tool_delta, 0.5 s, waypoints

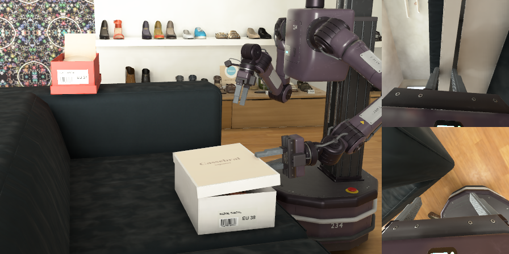R 201 391 1901, -22 96 -19, 32 26 91, 110. L 190 414 1214, -97 8 -23, 9 100 -1, 27. Camera 537, 0 25 97, 100 -1 0

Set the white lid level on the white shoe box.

R500500500 L500521500504500499490
